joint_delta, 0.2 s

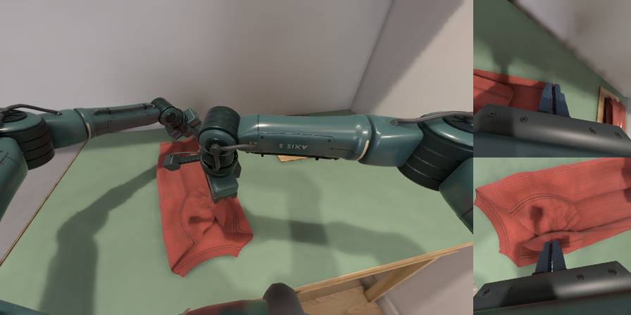R joints 93 0 -92 93 -98 80 -28, 400 126 79, 18 16 -97, 82 52 24, 4. L joints 89 42 -104 65 78 -35 71, 713 301 46, 68 -11 -72, 40 -77 50, 4. Torso joints 300. Base. Head 11 39. Camera 113 17 439, 76 15 -63, 20 -98 0

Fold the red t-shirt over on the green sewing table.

R500469480496474502527502 L486512513499528515477502 B500500500
